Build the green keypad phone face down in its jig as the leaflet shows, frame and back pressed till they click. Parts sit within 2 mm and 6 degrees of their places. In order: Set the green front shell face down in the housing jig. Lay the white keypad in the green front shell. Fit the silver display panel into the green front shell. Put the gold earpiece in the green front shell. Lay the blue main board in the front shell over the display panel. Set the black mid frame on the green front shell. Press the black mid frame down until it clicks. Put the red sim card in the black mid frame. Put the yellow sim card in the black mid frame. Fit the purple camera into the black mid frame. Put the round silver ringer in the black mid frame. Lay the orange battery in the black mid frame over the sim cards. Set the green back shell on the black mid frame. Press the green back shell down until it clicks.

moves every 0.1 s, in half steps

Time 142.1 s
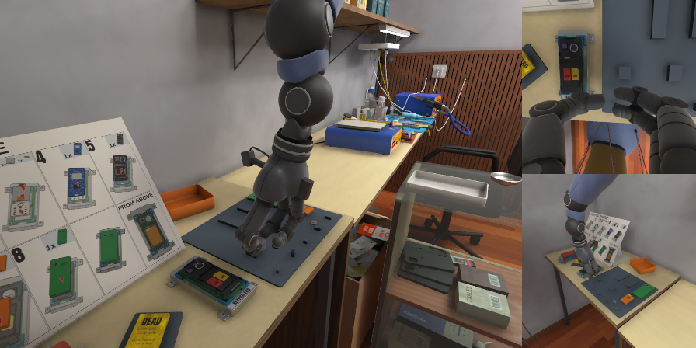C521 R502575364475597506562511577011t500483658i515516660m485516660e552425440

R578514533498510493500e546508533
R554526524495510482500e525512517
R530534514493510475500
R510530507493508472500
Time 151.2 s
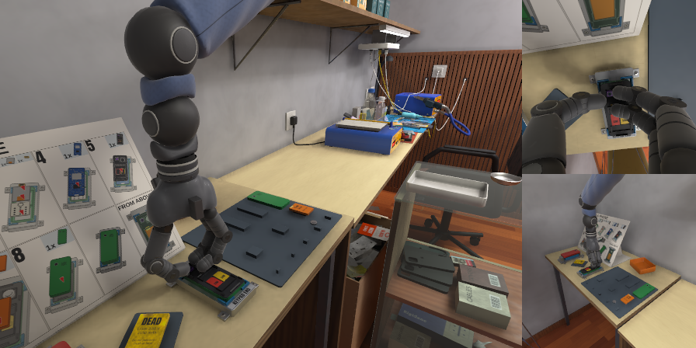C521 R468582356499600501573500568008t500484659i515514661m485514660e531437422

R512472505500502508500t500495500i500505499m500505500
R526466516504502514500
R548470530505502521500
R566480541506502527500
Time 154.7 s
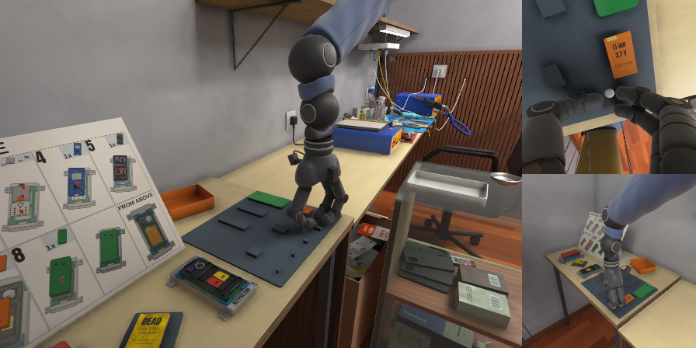C521 R531588400503600503582496557017t500479659i515519660m485519660e590442463

hold
R500500497
R500500497
Rt500505500i500496500m500496500
Rt500506500i500495500m500495500
Rm500495500
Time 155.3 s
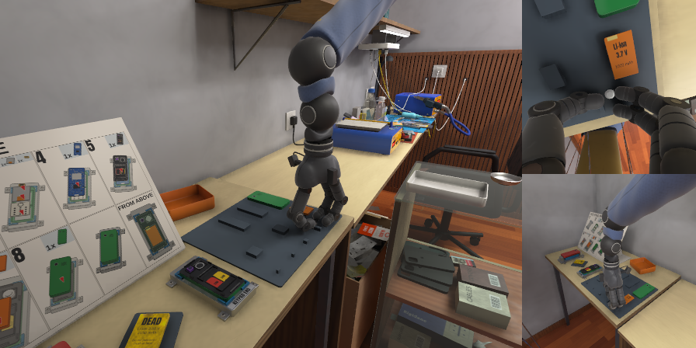C521 R530588400503600503582496557012t500482659i515517660m485516660e590443463

Rt500500499i500501500m500499500
Rt500502498i500499499m500499499
Rm500499499
Rt500503499
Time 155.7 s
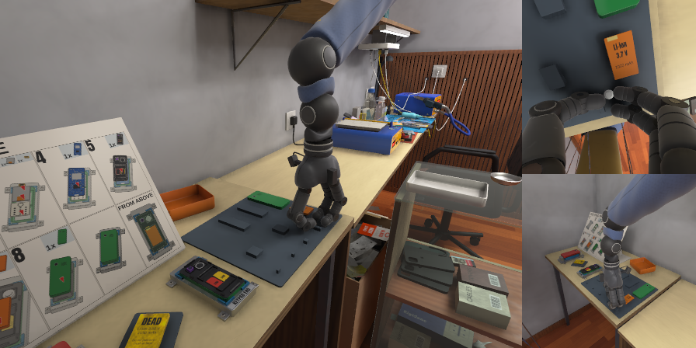C521 R531589400503600503582496557009t500483658i515515659m485514659e590443463

hold
Rt500501500i500499500
hold
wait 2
R500490497
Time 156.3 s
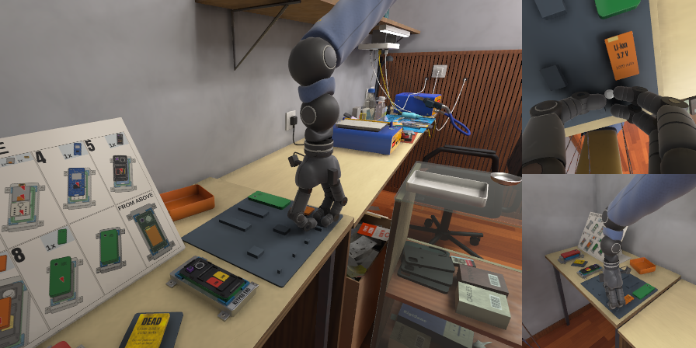C521 R531589400503600503582496557008t500484658i515515660m485513659e590443463

R500482497
R497464494
R490452491500498500500
R468448476500494500500e475462489
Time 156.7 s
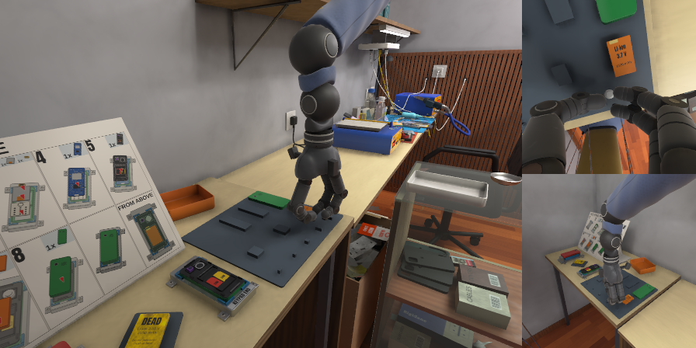C521 R530582399503600503582496558008t500484658i515515660m485513659e590438463

R443452459499490499500e448470477
R422464446500488500500e423480466
R413478438499488501500e417492460
R406486434499486501500
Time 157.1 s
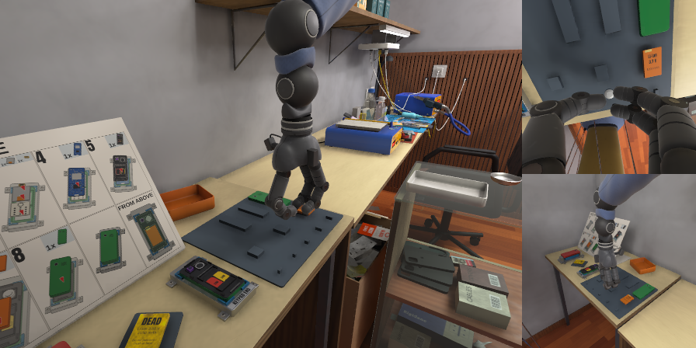C521 R518575391502600503577496563008t500484658i515515660m485513659e575433456

R409492437499486501500
R409492434499486501500
R409496434499486501500
R407500433499484501500e419508443
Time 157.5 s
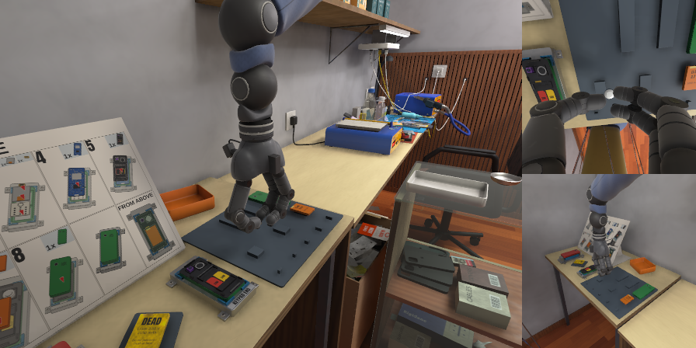C521 R496574376502600502570497572008t500484658i515515660m485513659e556435445

R409502434499484504500e426508444
R416504441499486504500e435512447
R426508447499488504500e444516452
R440516456500488503500
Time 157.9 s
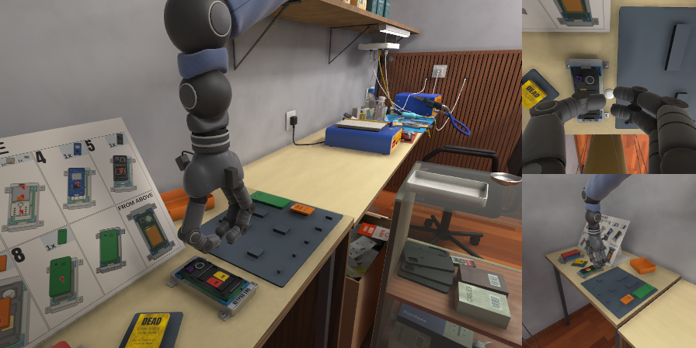C521 R478575364500600501562499579008t500484658i515515660m485513659e541436433

R456520468500490503500
R476522481499492501500
R490520491
R497514497500498503500
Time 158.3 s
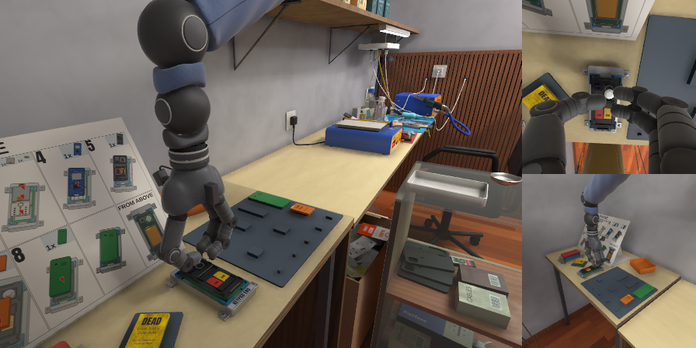C521 R471580359500600500557500582008t500484658i515515660m485513659e536440428

R501506499i500498499
R501500499
hold
hold
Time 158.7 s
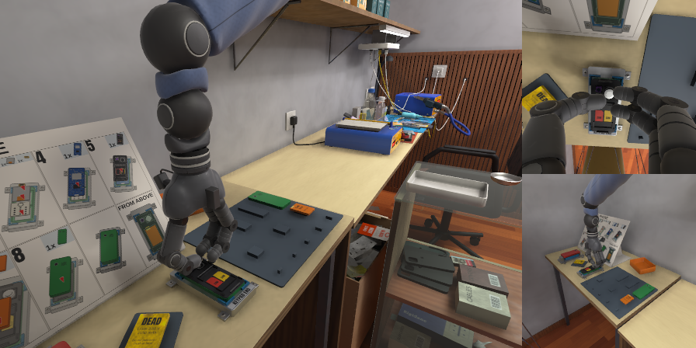C521 R471581359499600500557500582008t500484658i515515660m485513659e536441428

hold
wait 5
R501500499
R501502499
R501504499
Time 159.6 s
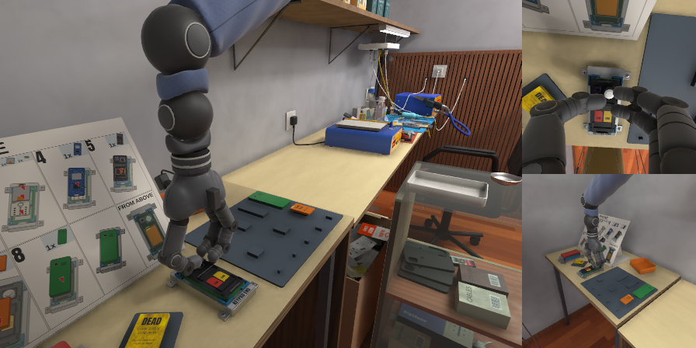C521 R472582359499600500557500582008t500484658i515515660m485513659e536441428

R499504499
R500504497
R500504497
hold
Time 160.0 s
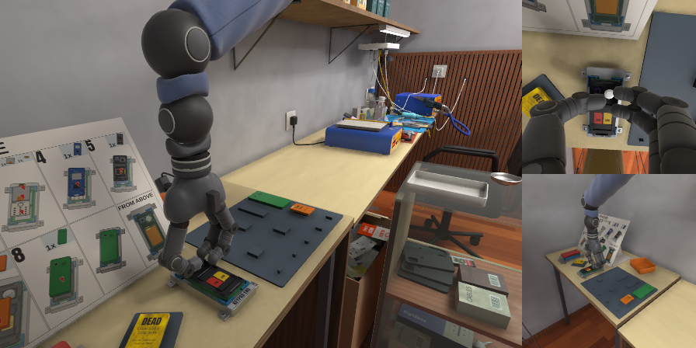C521 R472583360499600500557500582008t500484658i515515660m485513659e536442428

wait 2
Ri500499500
hold
Rt500499500i500501500m500501500
Rt500498500i500502500m500502500
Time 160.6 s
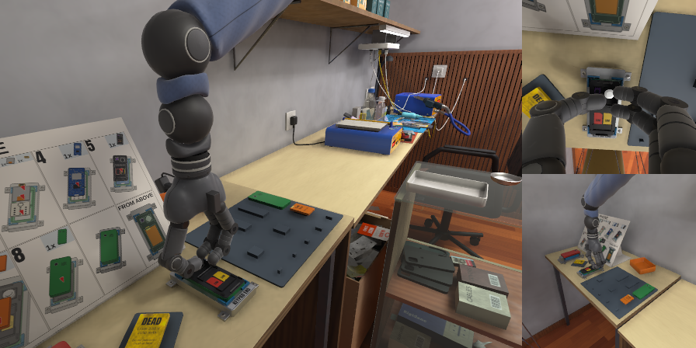C521 R472583360499600500557500582008t500484658i515515660m485513659e536442428

hold
Rt500498500m500503500
hold
hold
Rm500501501
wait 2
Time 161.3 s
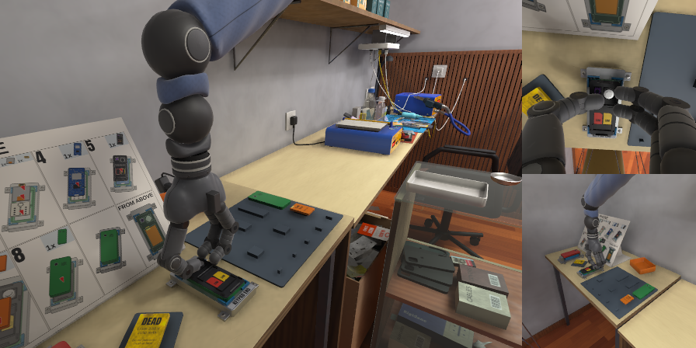C521 R472583360499600500557500582014t500481658i515517660m485517660e536442428

R501492499t500500501
R503482500500500503500t500496501i500504500m500504500
R513472509500500508500t500489501i500511500m500511500
R527466521504500514500t500490500m500510500
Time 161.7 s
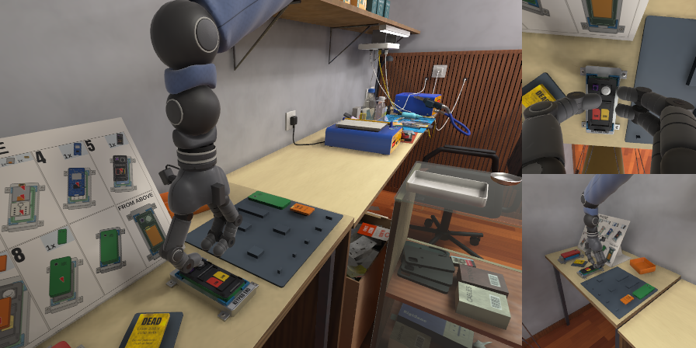C521 R473579361495600501557502582027t500474659i515523660m485524660e538440430

R545470543505500521500
R561480558507500528500
R576488571510500531500e600490577
R580492575513500530500e606492574
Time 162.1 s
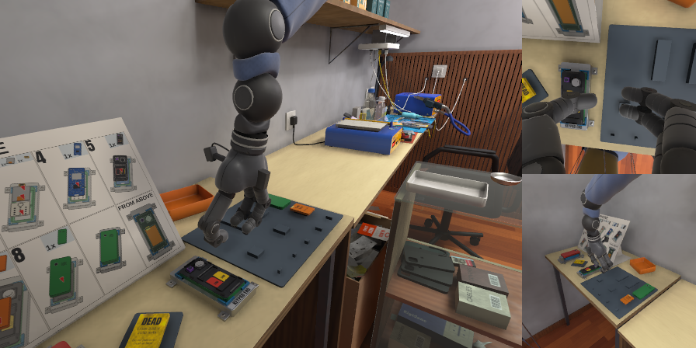C521 R486575374475597507556508583035t500470659i515528660m485528660e555435444

R580494578513502525500e604498567
R579496577514502518500e602500560
R578500578513502509500e596502552
R578502578510502501500e594494545
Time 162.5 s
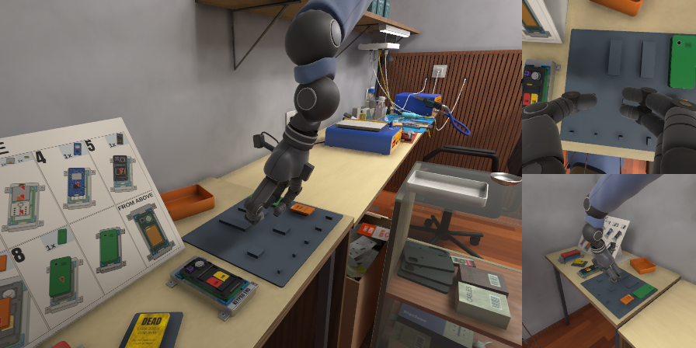C521 R502575391465592516556507583035t500470659i515528660m485528660e576435457

R578502581505502491500e590486538
R575504578501502484500e587482532
R567506572495502476500e589502532
R559510566490502469500e584526530
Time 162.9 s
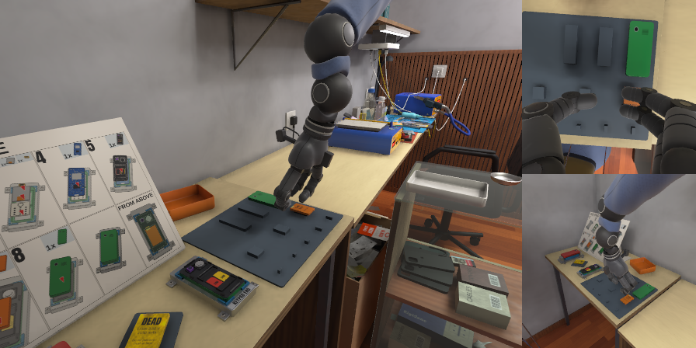C521 R518576408477596515557501582035t500470659i515528660m485528660e594432464

R545518552487502470500e553526519
R529526537486502471500e516514506
R512526519485500475500e493510499
R502520504486500479500
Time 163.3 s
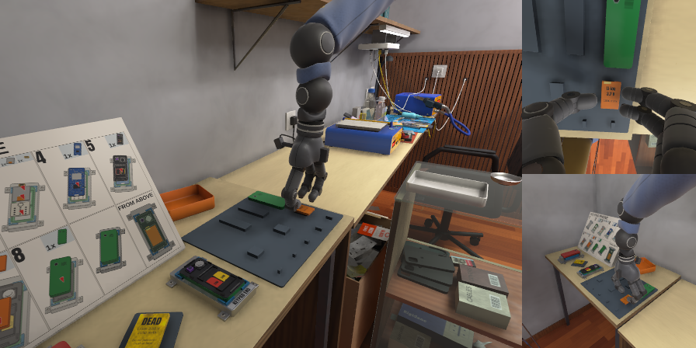C521 R524582415494600505558499582035t500470659i515528660m485528660e600436466

R501512499491500486500
R500506497
R501500499500500497500
R500498497
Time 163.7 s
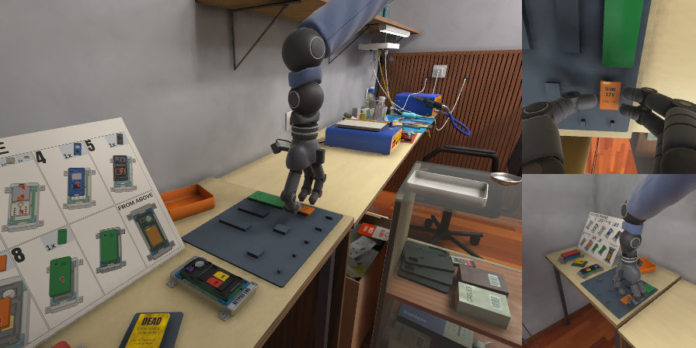C521 R524584415500600501558499582035t500470659i515528660m485528660e598437466

hold
hold
hold
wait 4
R501500499
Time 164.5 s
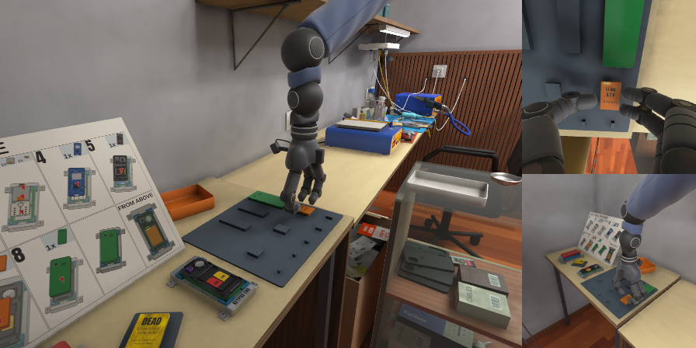C521 R524584415500600501557499582035t500470659i515528660m485528660e597437466

R503504497
R504508498
R503508497
R501504499501500501500
